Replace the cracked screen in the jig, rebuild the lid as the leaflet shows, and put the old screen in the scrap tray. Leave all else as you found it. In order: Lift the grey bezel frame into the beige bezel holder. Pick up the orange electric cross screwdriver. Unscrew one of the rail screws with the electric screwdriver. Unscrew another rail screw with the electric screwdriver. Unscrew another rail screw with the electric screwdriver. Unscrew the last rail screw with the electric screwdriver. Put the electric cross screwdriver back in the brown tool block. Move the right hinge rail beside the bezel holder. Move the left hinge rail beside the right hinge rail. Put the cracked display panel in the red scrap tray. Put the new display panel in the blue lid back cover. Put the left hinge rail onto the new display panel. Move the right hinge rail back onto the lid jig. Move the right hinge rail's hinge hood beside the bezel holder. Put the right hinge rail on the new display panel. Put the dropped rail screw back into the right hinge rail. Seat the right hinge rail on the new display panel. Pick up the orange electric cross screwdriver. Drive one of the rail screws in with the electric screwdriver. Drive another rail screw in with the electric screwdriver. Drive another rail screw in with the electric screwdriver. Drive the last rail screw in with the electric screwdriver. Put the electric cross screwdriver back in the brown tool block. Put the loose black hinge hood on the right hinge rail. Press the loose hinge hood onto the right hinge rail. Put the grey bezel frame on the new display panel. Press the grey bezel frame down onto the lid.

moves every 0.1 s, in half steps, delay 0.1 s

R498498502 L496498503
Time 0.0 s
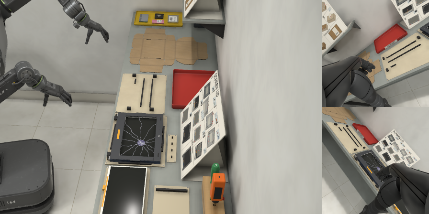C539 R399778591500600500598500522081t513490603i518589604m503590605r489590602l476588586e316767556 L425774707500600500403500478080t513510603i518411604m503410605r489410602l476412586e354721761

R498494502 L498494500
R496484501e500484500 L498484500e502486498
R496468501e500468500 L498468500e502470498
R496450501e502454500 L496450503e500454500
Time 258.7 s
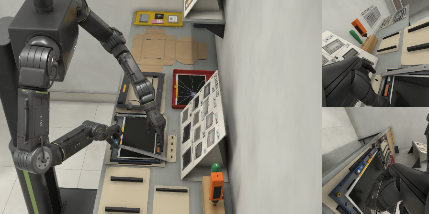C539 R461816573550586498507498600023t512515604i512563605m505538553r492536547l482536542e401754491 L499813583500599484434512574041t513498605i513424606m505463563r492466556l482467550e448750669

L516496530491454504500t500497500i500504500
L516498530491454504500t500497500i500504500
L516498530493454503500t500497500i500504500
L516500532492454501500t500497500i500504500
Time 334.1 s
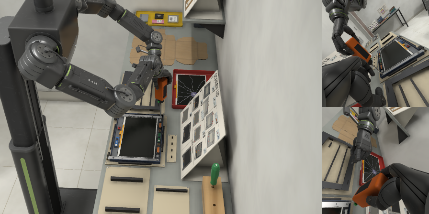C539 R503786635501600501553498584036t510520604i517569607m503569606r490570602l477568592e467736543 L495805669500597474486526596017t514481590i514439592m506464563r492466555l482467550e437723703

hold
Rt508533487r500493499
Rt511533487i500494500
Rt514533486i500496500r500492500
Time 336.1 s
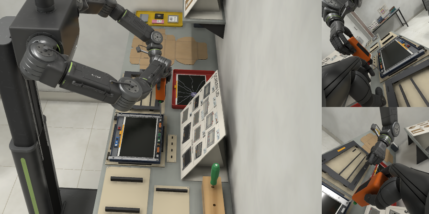C539 R503785634500600500510500600036t517521604i516570607m502569606r488568602l477568592e472728544 L495805669500597474486526596017t514481590i514439592m506464563r492466555l482467550e436723704

R497490496500482500500t506532485i500489500m500481495r501495499
R498492498500482500500
R499492496500480500500t503531486
R497492496500480500500t501531486m501483496r502499500
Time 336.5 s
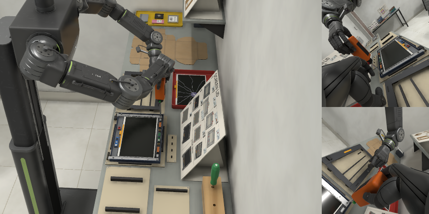C539 R503785634500600500496500600035t522522604i516571607m501567606r488565602l477568592e472728546 L495805669500597474486526596017t514481590i514439592m506464563r492466555l482467550e436723704

R497492496500482500500
R498490498500486500500t498531486i502488499r501500500
R497490496500490500500t496531486r501499500
hold
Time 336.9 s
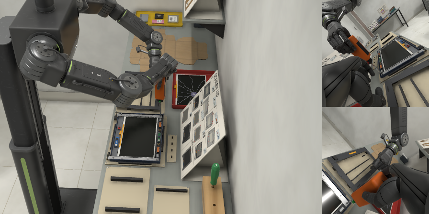C539 R504784634500600500486500599034t523522604i515571607m501566606r489565602l477568592e472727548 L495805669500597474486526596017t514481590i514439592m506464563r492466555l482467550e436723704

Rt494531486
R498496498
Rt494531486r500498500
hold
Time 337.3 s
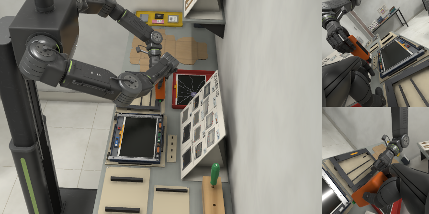C539 R504783634500600500483500599034t521522604i516571606m501567606r490565602l477568592e472727548 L495805669500597474486526596017t514481590i514439592m506464563r492466555l482467550e436723704

Rt494531486i503488500r500496499
hold
hold
R495496497t495532486i502489500
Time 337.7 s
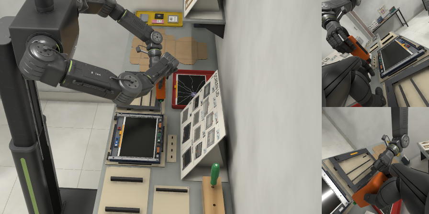C539 R504783634500600500483500599035t517521604i517570607m501567606r489566602l477568592e472727548 L495805669500597474486526596017t514481590i514439592m506464563r492466555l482467550e436723704

hold
hold
R497496496
hold
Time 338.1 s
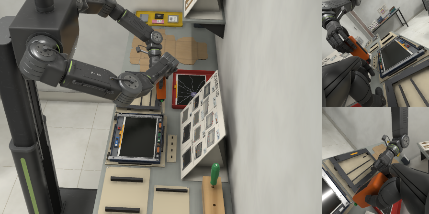C539 R503783634500600500483500599036t514520604i517570607m501568607r489567602l477568592e472727548 L495805669500597474486526596017t514481590i514439592m506464563r492466555l482467550e436723704

hold
R486478499502502500500
R469462500502508500500
R435462500500516500500e512492455
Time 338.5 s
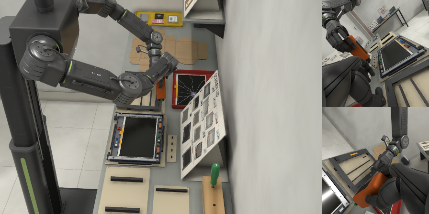C539 R502781634500600500485500599036t514520604i517569607m501568607r489567602l477568592e472727546 L495805669500597474486526596017t514481590i514439592m506464563r492466555l482467550e436723704

R403476502500526500500e507498450
R378486503500530502500
R369490505502532502500
R367492507502534502500
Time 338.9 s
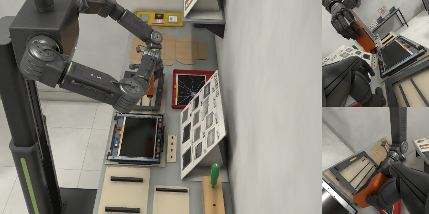C539 R484778634500600500501500600036t513520604i517569607m501568607r489568602l477568592e473728538 L495805669500597474486526596017t514481590i514439592m506464563r492466555l482467550e436723704

R369494506502534502500
R373494506500534502500
R383498506500530502500
R415512504500522502500t498533485i501491499m502482495r501495500
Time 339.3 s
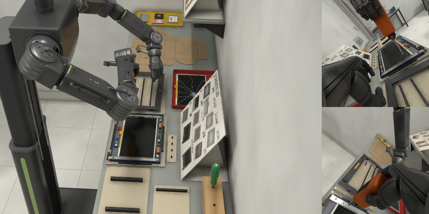C539 R463778635500600500521500598036t513520604i517569607m501568607r489568602l477568592e468736537 L495805669500597474486526596017t514481590i514439592m506464563r492466555l482467550e437723703

R449526501502514502500
R477526498500506500500
R491514498
hold
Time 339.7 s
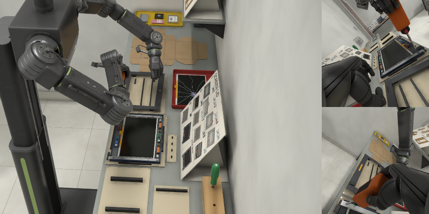C539 R457782636499600501527499596036t511520604i517569607m502569607r489569602l477568592e464740538 L495805669500597474486526596017t514481590i514439592m506464563r492466555l482467550e437723703

hold
hold
R496504503
R497510507t501532486
R499516506
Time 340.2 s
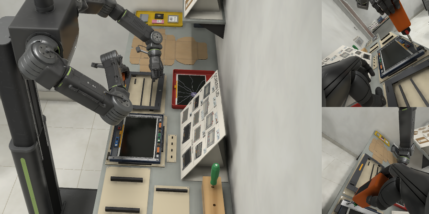C539 R457782636499600501526499596036t511520604i517569607m502569607r489569602l477568592e464740539 L495805669500597474486526596017t514481590i514439592m506464563r492466555l482467550e437723703

R498516502
R498518500
R498518498
R497516496t502532486r500494499
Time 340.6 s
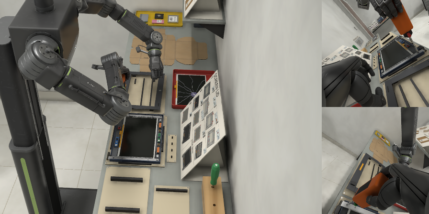C539 R457785637500600501526499596036t511520604i517569607m502569607r489569602l477568592e463742540 L495805669500597474486526596017t514481590i514439592m506464563r492466555l482467550e437723703

hold
hold
hold
hold
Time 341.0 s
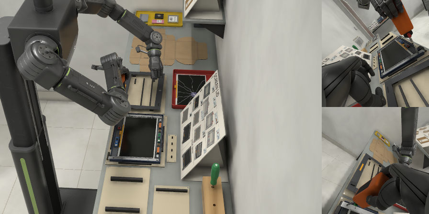C539 R457785637500600502526499597036t512521604i517570607m502569606r489569602l477568592e462742540 L495805669500597474486526596017t514481590i514439592m506464563r492466555l482467550e437723703

Rt505532486i500491500m502481495r501495500
hold
hold
hold
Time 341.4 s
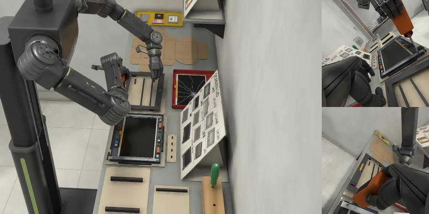C539 R457785637500600501526499597036t515521604i517570607m503568606r490568602l477568592e463742540 L495805669500597474486526596017t514481590i514439592m506464563r492466555l482467550e437723703

Rt500532486i500489499
hold
hold
hold
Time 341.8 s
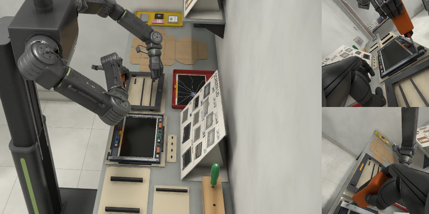C539 R457785637500600501526499597036t516521604i517570606m503568606r490568602l477568592e463742540 L495805669500597474486526596017t514481590i514439592m506464563r492466555l482467550e437723703

Rt498532486i500490500r500495499
hold
hold
hold
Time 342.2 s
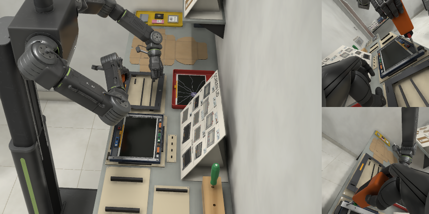C539 R457786637500600501526499597036t514521604i517570607m503568606r490568602l477568592e462742540 L495805669500597474486526596017t514481590i514439592m506464563r492466555l482467550e437723703

hold
hold
hold
hold
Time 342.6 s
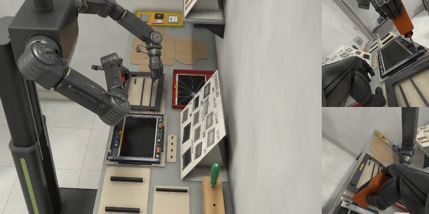C539 R457786637500600501526499597036t514521604i517570607m503569606r489568602l477568592e462742540 L495805669500597474486526596017t514481590i514439592m506464563r492466555l482467550e437723703

hold
Rt498532487i501490500r501495500
hold
hold
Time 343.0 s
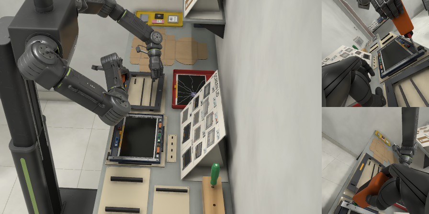C539 R457786637500600501526499597036t513521604i517570607m503569606r490569602l477568592e462742540 L495805669500597474486526596017t514481590i514439592m506464563r492466555l482467550e437723703

hold
Rt508532487i500494500r500494499
Rt515533487i500497500m499480495
Rt521533487i500499500r499492500
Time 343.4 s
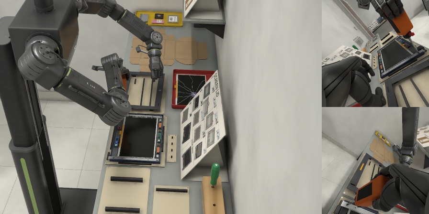C539 R457786637500600501525499597034t496520602i518565607m506569606r491575602l477568592e463742539 L495805669500597474486526596017t514481590i514439592m506464563r492466555l482467550e437723703

Rt525534487m497480495
Rt529534487i499500500m495479495r499492500
Rt530534486i499499500
hold
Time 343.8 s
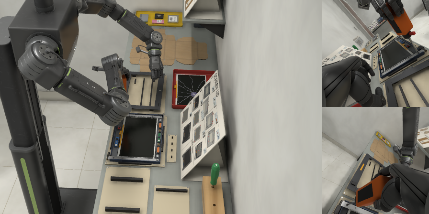C539 R457786637500600502524498597034t495521601i518565607m508570606r489572602l477568592e463742539 L495805669500597474486526596017t514481590i514439592m506464563r492466555l482467550e437723703

hold
hold
Rt528535485i498497499m495477494
hold
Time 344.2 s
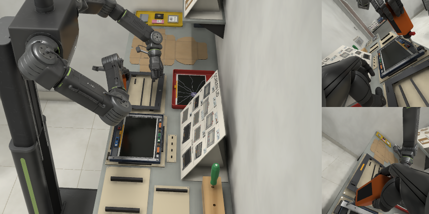C539 R457786637500600502524499597034t498521602i518566607m507570606r488571602l477568592e463741539 L495805669500597474486526596017t514481590i514439592m506464563r492466555l482467550e437723703

hold
hold
hold
R497506496500498500500
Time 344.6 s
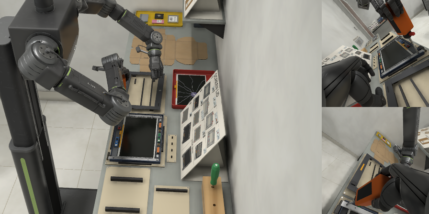C539 R457786637500600501524499597035t499521602i517567607m506571606r488571602l477568592e463741539 L495805669500597474486526596017t514481590i514439592m506464563r492466555l482467550e437723703

R497504496500488500500
R497502496500476500500
R497500496498470500500
R497500496500464500500
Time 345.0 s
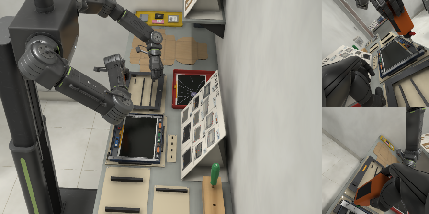C539 R457786637500600501513499599036t503520603i517568607m505571606r487569602l477568592e464740539 L495805669500597474486526596017t514481590i514439592m506464563r492466555l482467550e437723703

R497498496500462500500t521534484i499493500m497477494r501495499
R497496494500462500500e528460507
R495494495500464500500
R497492496500468500500t515533485i499490500m499478495r502497500
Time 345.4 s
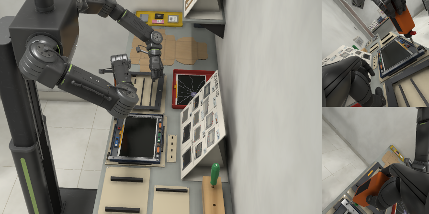C539 R457786636500600500488500599037t513521604i517570607m503570606r487566602l477568592e469734540 L495805669500597474486526596017t514481590i514439592m506464563r492466555l482467550e436723704

R497490496502474502500e507488507
R497488496502480502500t510532485i500489499r502503500e499502504
R495488497502482502500t507532486m499480495r502505500e494508503
R495490497502482500500e493510505
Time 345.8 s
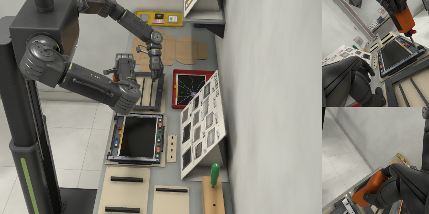C539 R457785636499600500470499595035t520521604i516570607m502568607r488566602l476568592e471731541 L495805669500597474486526596017t514481590i514439592m506464563r492466555l482467550e436723704

R498492498502482500500t504532486m500482496r502496500e493508507
R498492498502482500500t502532486m501484496e493510507
R498492498502482500500e494510509
R497494496500480500500t499532487e494510509
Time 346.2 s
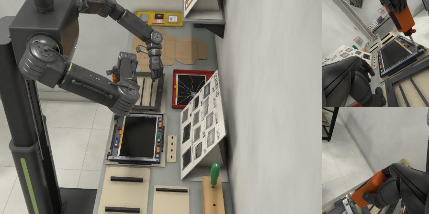C539 R457784636499600501460499592035t522521604i515570607m501567606r489565602l477568592e470732542 L495805669500597474486526596017t514481590i514439592m506464563r492466555l482467550e436723704

R497494496500480500500t497531487i502490500r501499500
R499492496500484500500t495531487i502489500r501500500e492510510
R499494496500488500500e491512508
Rt494531486i503489499m501484496r500498500
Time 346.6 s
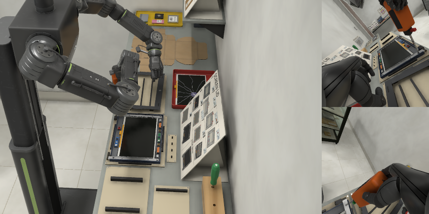C539 R457784636499600500450499587035t521521604i515570607m501567606r490566602l477568592e469734543 L495805669500597474486526596017t514481590i514439592m506464563r492466555l482467550e436723704

Rt494531486r500496499
R498496498500498500500
Rt494531486i503489500r501495499
hold
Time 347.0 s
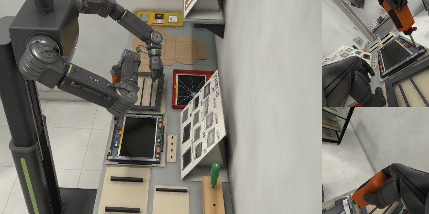C539 R457784636499600500449499586035t518521604i516570606m501567607r489566602l477568592e468734543 L495805669500597474486526596017t514481590i514439592m506464563r492466555l482467550e436723704

Rt494532486r501495499
R498488490
R498470478502504498500
R497464450502512500500t497532486i502491500r501495499
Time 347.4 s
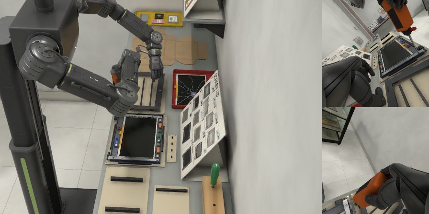C539 R457783635499600500448499586036t514520604i517569607m501568607r489568602l477568592e468734543 L495805669500597474486526596017t514481590i514439592m506464563r492466555l482467550e436723704

R494472416502520500500
R491486386500528502500
R490492372500530502500
R489494366500532502500
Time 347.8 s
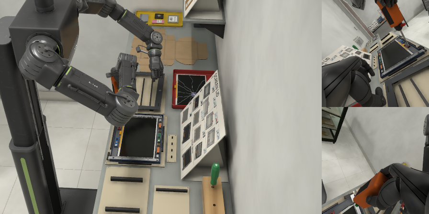C539 R456779619499600502461498592036t512520604i518569607m501568607r489569602l477568592e468734523 L495805669500597474486526596017t514481590i514439592m506464563r492466555l482467550e436723704

R489494366500532502500
R491496367500532502500
R491496367500532502500
R491496365500532502500
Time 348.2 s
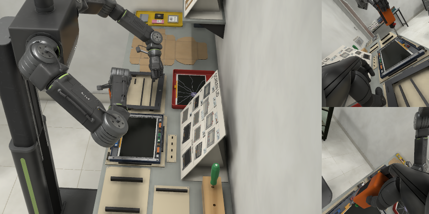C539 R456778596499600503479497598036t511520604i518569607m501568607r489569602l477568592e459733499 L495805669500597474486526596017t514481590i514439592m506464563r492466555l482467550e436723704

R489496366500532502500
R489498366498532502500
R490500372498530502500
R492510394498526500500
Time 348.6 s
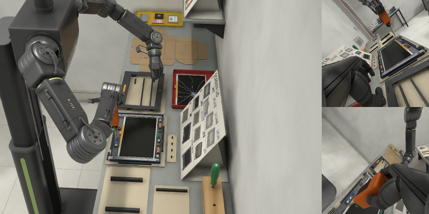C539 R455777577499600504496496600036t511520604i518569607m501568607r489569602l477568592e448728482 L495805669500597474486526596017t514481590i514439592m506464563r492466555l482467550e437723704

R494526428500516500500
R497532462500508500500
R497522484t501533486i500492499r501494500
hold
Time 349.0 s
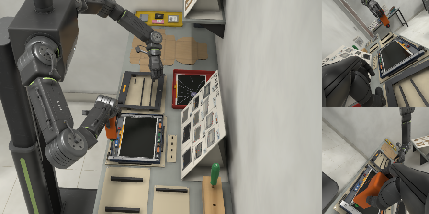C539 R454782565499600504506496600036t511520604i518569607m501568607r489569602l477568592e435722471 L495805669500597474486526596017t514481590i514439592m506464563r492466555l482467550e437724703

hold
hold
hold
hold
R498498500
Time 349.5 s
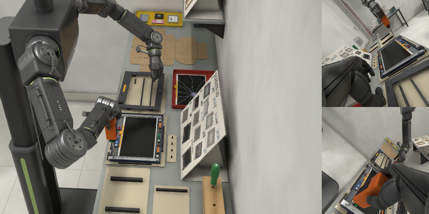C539 R454782565499600504506497600036t511520604i518569607m501569607r489569602l477568592e435722471 L495805669500597474486526596017t514481590i514439592m506464563r492466555l482467550e437723703

R500498502
hold
R498498500
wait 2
R492502500
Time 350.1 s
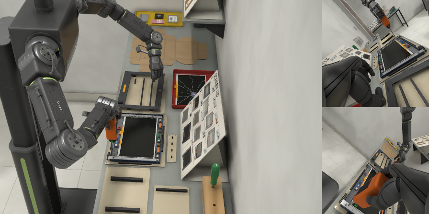C539 R454782565499600503506497600036t511520604i518569607m501569607r489569602l477568592e435723471 L495805669500597474486526596017t514481590i514439592m506464563r492466555l482467550e437724703

R486506503
R486512503
R492516501
R496518499
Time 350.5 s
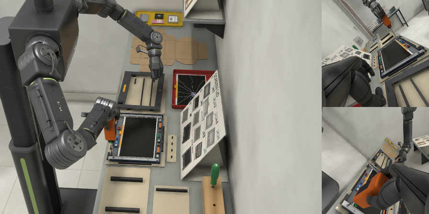C539 R453784565499600503506497600036t511520604i518569607m501569607r489569602l477568592e435723471 L495805669500597474486526596017t514481590i514439592m506464563r492466555l482467550e437723703

R498518498
R497516496t502532486i500492500m502481495r500494499
hold
hold
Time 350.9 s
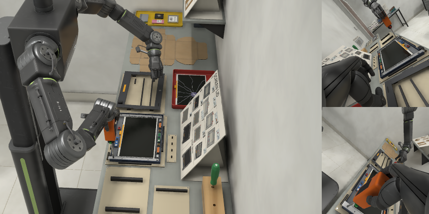C539 R452785566499600504505496600036t511521604i518570607m502569607r489570602l477568592e435724471 L495805669500597474486526596017t514481590i514439592m506464563r492466555l482467550e437724703

hold
R499512496
hold
hold
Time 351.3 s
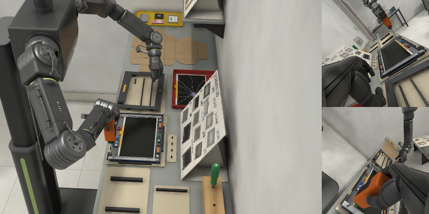C539 R452785566499600504505496600036t511520604i518570607m502569607r489570602l477568592e435724471 L495805669500597474486526596017t514481590i514439592m506464563r492466555l482467550e437724703

hold
hold
hold
hold
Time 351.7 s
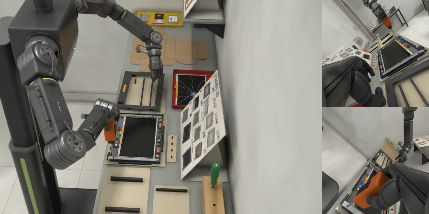C539 R452786566499600504505496600036t511520604i518570607m502569607r489570602l477568592e435724471 L495805669500597474486526596017t514481590i514439592m506464563r492466555l482467550e437724703

hold
hold
hold
hold
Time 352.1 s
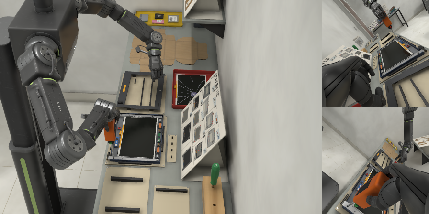C539 R452786566499600504505496600036t511520604i518570607m502569607r489570602l477568592e435724471 L495805669500597474486526596017t514481590i514439592m506464563r492466555l482467550e437724703

hold
hold
hold
hold
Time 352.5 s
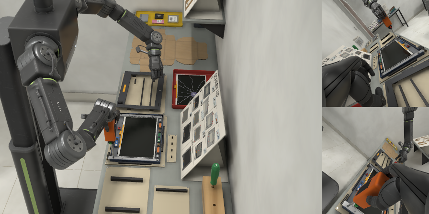C539 R452786566499600504505496600036t511520604i518570607m502569607r489570602l477568592e435724471 L495805669500597474486526596017t514481590i514439592m506464563r492466555l482467550e437724703

hold
hold
hold
Rt503532487i499491500
